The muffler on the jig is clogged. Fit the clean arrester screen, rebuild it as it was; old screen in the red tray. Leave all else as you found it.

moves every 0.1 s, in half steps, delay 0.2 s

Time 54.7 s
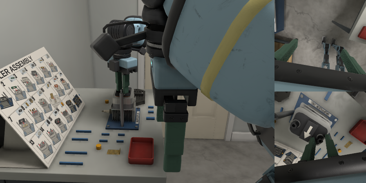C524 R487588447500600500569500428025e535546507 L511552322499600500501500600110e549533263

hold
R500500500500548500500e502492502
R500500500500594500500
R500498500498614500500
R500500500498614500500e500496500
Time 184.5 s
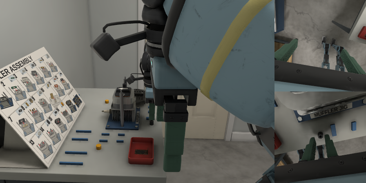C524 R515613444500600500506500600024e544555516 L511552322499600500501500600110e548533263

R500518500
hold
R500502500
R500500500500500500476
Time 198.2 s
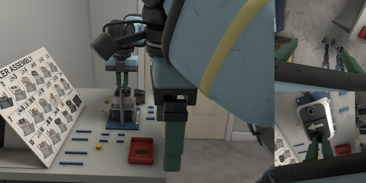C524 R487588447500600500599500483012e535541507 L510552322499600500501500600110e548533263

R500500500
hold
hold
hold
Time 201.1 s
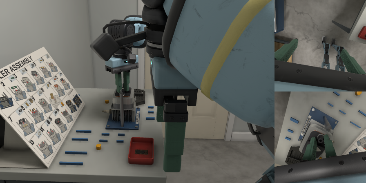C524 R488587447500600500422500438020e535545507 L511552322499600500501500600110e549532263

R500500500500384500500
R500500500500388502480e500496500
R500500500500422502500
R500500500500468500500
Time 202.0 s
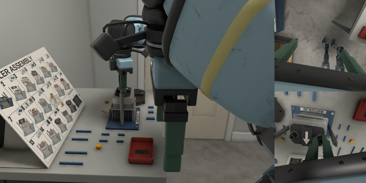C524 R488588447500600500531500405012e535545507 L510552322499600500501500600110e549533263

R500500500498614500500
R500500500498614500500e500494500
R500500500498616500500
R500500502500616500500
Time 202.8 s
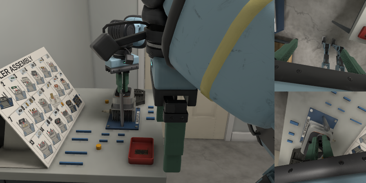C524 R487588447500600500411500455012e535544507 L510552322499600500501500600110e548533263

R502498502500616498500
R502498502498616498500
R502498502498614500500e502494502
R502498502500616500500
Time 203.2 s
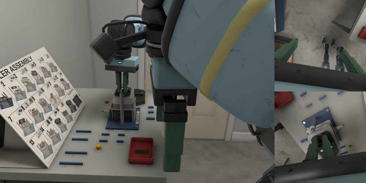C524 R487588447500600500408500538012e535544507 L510552322499600500501500600110e548533263

R502498502500616498500
R504498502498616498500e502494502
R504498502498616498500
R504498500498616498500
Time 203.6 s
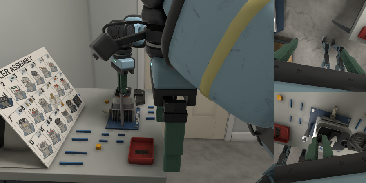C524 R487588447500600500468500595012e535543507 L510552322499600500501500600110e548533263

R504498500498616498500
R504498500498614500500e502494502
R504498500498614500500
R504498500498614498500
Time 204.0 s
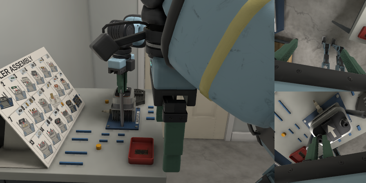C524 R487588447500600500541500591012e535543507 L510552322499600500501500600110e548533263

R502498500498614498500e502492502
R502498498498606500500
R502498498500596500500
R502498498498568500500
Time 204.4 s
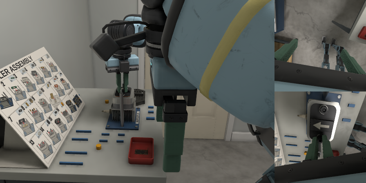C524 R487588447500600500598500519012e535541507 L510552322499600500501500600110e548533263

R502498498498542500514
R502498498500520500508
hold
hold
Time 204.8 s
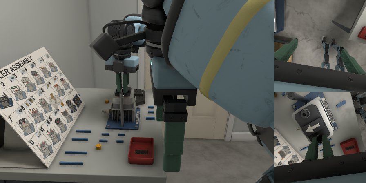C524 R487588447500600500594500467019e535541507 L510552322499600500501500600110e548533263

hold
hold
R500500502500454500500
R500500500500406500500e502498502
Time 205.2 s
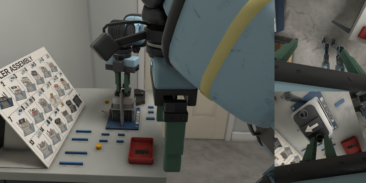C524 R488588447500600500593500464020e535541507 L510552322499600500501500600110e548533263

R500500500500386500500
R500500500500386500500
R500502500502384500500
R498500500502384500500e500500500
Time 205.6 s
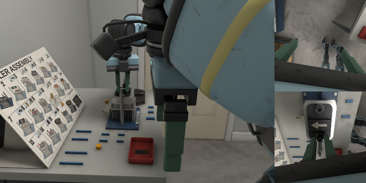C524 R488587447500600500596500529020e536541507 L511552322499600500501500600110e548533263

R500500500502386500500
R500498500500386500500
R500500500500384500500e500502500
R500500500500384500500
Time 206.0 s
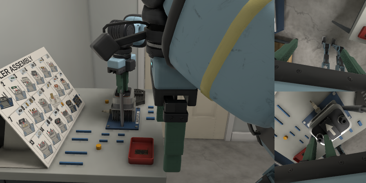C524 R488588447500600500541500591020e535542507 L511552322499600500501500600110e548533263

R500500500500384500500
R500500500502384500500
R500500500502386502500e500498500
R500500500500386502500
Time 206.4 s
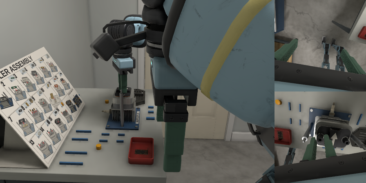C524 R488588447500600500458500591020e535543507 L511552322499600500501500600110e549533263

R500500500500384500500
R500500500502384500500e498502498
R500500500502384500500
R500500500502386500500
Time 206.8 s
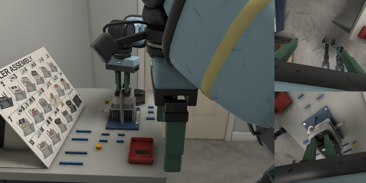C524 R488588447500600500404500528020e535544507 L511552322499600500501500600110e549533263

R500500500500386500500e500500500
R500500500500386500500
R500500500500384502500
R500500500500384502500e500500500
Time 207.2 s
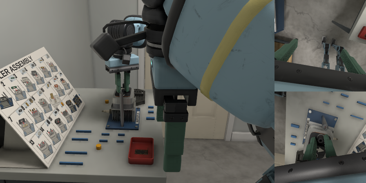C524 R488588447500600500415500447020e535544507 L511552322499600500501500600110e548533263

R500500500502384500500
R500500500502384500500
R500500500500388500480
R500500500500424500500e502498502
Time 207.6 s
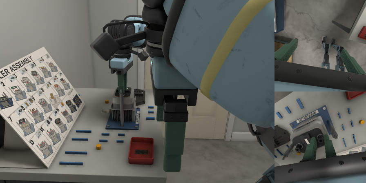C524 R488587447500600500485500401020e535545507 L511552322499600500501500600110e548533263

R500500500500468500500
hold
hold
hold
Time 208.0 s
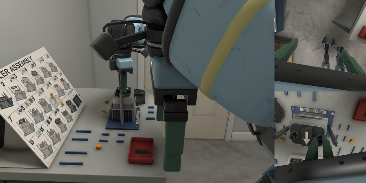C524 R488588447500600500530500405012e535545507 L511552322499600500501500600110e548533263

R500500500500548500500
R500500500500596500500
R500500500500614500500e500496500
R500500500500616500500
R500500500498616500500
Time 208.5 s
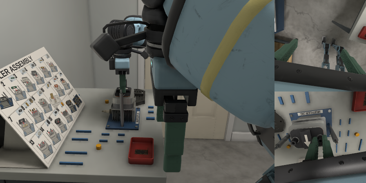C524 R488588447500600500497500400012e535545507 L511552322499600500501500600110e549533263

R500500502498614500500e500496500
R500500502500616500500
R500500502500616500500
R500500502500616500500e502496502
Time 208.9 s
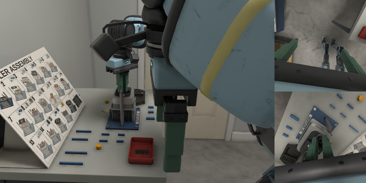C524 R488588447500600500423500437012e535544507 L510552322499600500501500600110e549533263

R500500502500616500500
R502500502498616500500
R502500502498614500500e502494502
R502500502498616498500
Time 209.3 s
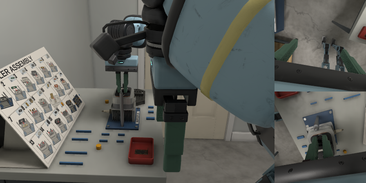C524 R487588447500600500402500518012e535544507 L510552322499600500501500600110e549532263

R502500502500616498500
R504498502500614498500
R504498502498616498500e500494500
R504498502498616498500
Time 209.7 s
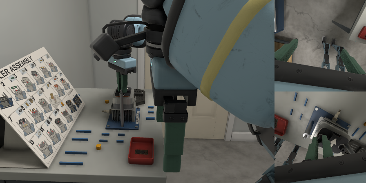C524 R487588447500600500448500586012e535543507 L510552322499600500501500600110e549532263

R504498500498616500500
R504498500498616500500e502494502
R504498500498614498500
R504498500498614498500
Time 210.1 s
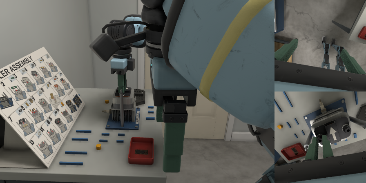C524 R487588447500600500531500595012e535543507 L510552322499600500501500600110e548533263

R504498500498616498500e502496502
R502498498498614500500
R502498498498606500500
R502498498498594500500e502494502
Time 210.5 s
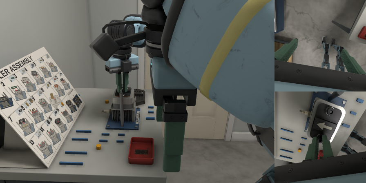C524 R487588447500600500592500539012e535542507 L510552322499600500501500600110e548533263

R502498498498570500500
R502498498498542500515
R502498498500520500508
hold
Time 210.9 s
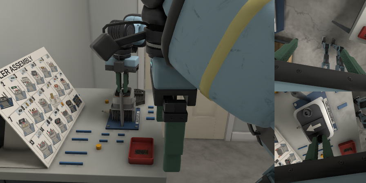C524 R487588447500600500596500472012e535541507 L510552322499600500501500600110e548533263

hold
hold
hold
hold
R500500500500452500500
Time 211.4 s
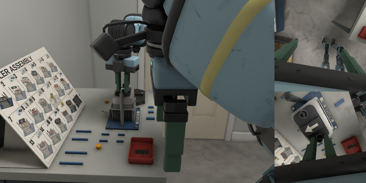C524 R488587447500600500593500464020e535541507 L510552322499600500501500600110e548533263

R500500500500406500500e500502500
R500500500500386500500
R498500500500384500500
R500502502502384500500e498502498
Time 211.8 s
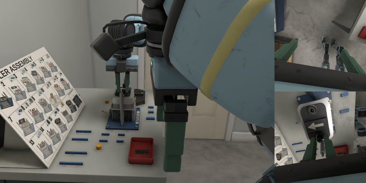C524 R488587447500600500600500507020e535541507 L510552322499600500501500600110e548533263

R500500500502386500500
R500498500500386500500
R500500500500384500500e500500500
R500500500500384500500
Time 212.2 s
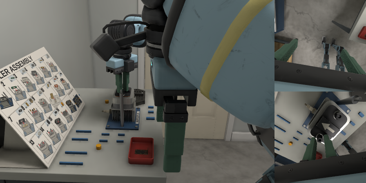C524 R488587447500600500560500580020e535542507 L511552322499600500501500600110e548533263

R500500500500384500500
R500500500502386502500
R500500500502384502500e500500500
R500500500502384500500
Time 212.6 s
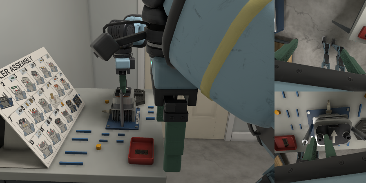C524 R488588447500600500478500598020e535543507 L511552322499600500501500600110e548533263

R500500500500386500500
R500502500500386500500e500502500
R500500500502384500500
R500498500502384500500
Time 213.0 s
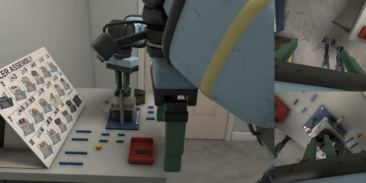C524 R488588447500600500412500548020e535544507 L511552322499600500501500600110e548533263

R500500500502386500500e500502500
R500500500500386500500
R500500500500384500500
R500500500500384500500e500500500
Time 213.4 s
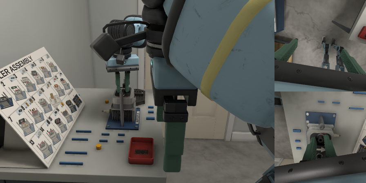C524 R488587447500600500406500466020e535544507 L510552322499600500501500600110e549533263

R500500500500384502500
R500500500500384502500
R500502500502386500500e500502500
R498500500502388500480
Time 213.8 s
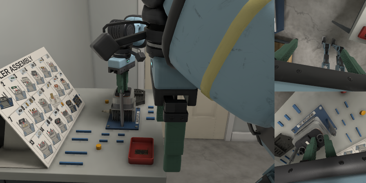C524 R488587447500600500465500406020e535545507 L511552322499600500501500600110e549532263

R500498500500424500500
R500500500500468500500
hold
hold
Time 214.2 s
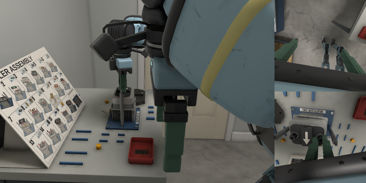C524 R487587447500600500529500404012e535545507 L510552322499600500501500600110e549532263

hold
R500500500500548500500
R500500500500594500500e500494500
R500500500498614500500
R500500500498616500500
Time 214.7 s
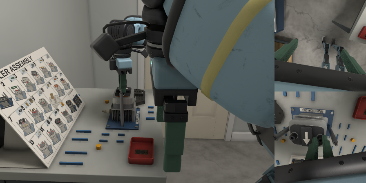C524 R487587447500600500517500401012e535545507 L511552322499600500501500600110e549532263

R500500500500616500500e500496500
R500500500500614500500
R500500502498614500500
R500500502498616500500e502496502
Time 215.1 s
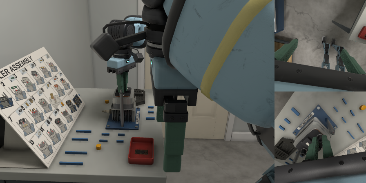C524 R487587447500600500437500422012e535545507 L510552322499600500501500600110e549533263

R502500502500616500500
R502500502500616498500
R502500502498614498500e500496500
R502500502498616500500
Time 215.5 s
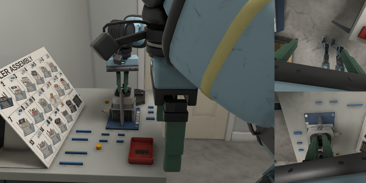C524 R487588447500600500400500496012e535544507 L510552322499600500501500600110e549532263

R502500502500616500500
R502500502500616498500e502494502
R502500502498616498500
R502500500498616498500
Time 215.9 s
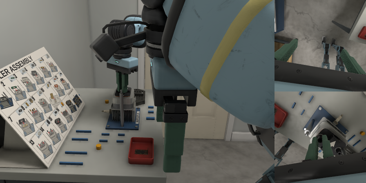C524 R487588447499600500431499573012e535544507 L510552322499600500501500600110e549533263

R502500500498614498500e500496500
R502500500498614498500
R502500500498616500500
R502500500498616500500e502496502
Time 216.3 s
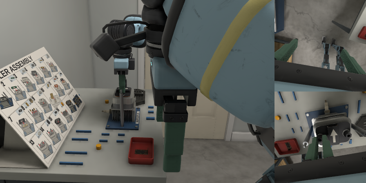C524 R487588447500600500510500600012e535543507 L510552322499600500501500600110e548533263

R502500500498616500500
R502500500498618500500
R502500500498616500500e502494502
R502498500498606500500
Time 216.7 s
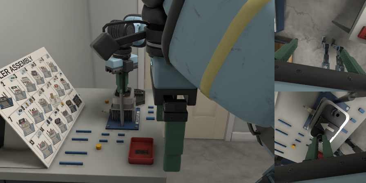C524 R487588447500600500581500558012e535542507 L510552322499600500501500600110e548532263

R502498500498596500500
R502498500498570500500
R502498500500544500515
R502498500500522500508
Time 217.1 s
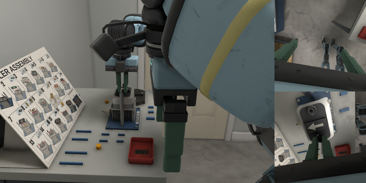C524 R487588447500600500599500484012e535541507 L510552322499600500501500600110e549533263

hold
hold
hold
hold
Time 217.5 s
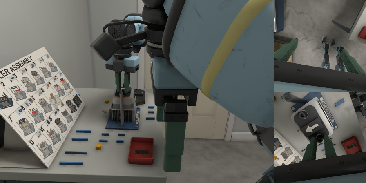C524 R488587447500600500593500464020e536541507 L511552322499600500501500600110e549533263

R500500500500452500500e500498500
R500500500500404500500
R500500500500386500500
R500502500502386500500e500500500
R498500500502386500500
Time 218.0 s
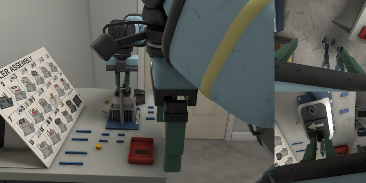C524 R488587447500600500600500508020e536541507 L511552322499600500501500600110e548533263

R500498500502384500500
R500500500500384500500
R500502500500384500500e500500500
R500500500500386500500
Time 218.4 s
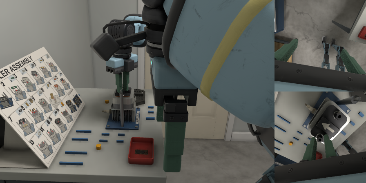C524 R488587447500600500560500580020e535542507 L511552322499600500501500600110e548533263

R500500500502386500500
R500500500502410500480
R500500498500454500500
R500500500
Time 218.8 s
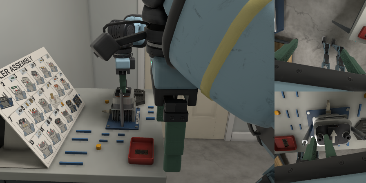C524 R488587447500600500490500599020e535543507 L511552322499600500501500600110e548533263

hold
hold
hold
R500500500500544500500e502494502
R500500500500588500500
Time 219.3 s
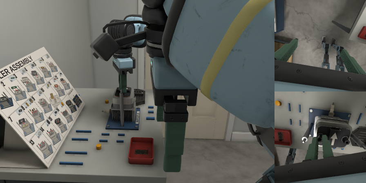C524 R488587447500600500470500595012e535543507 L511552322499600500501500600110e548533263

R500500500500608500500
R500500500498608500500e502494502
R500500500498610500500
R500500500498610500500
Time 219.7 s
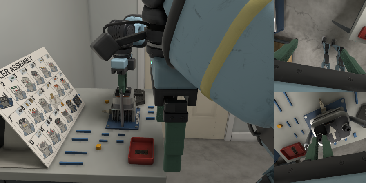C524 R488587447500600500530500595012e535543507 L510552322499600500501500600110e548533263

R500500502500610500500
R500500502500610500500e502492502
R500500502498610500500
R500500502498602500500
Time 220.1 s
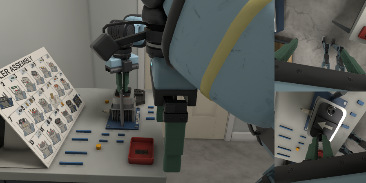C524 R487587447500600500589500545012e535542507 L510552322499600500501500600110e549533263

R502498502500566500500
hold
hold
R502496500500502500500
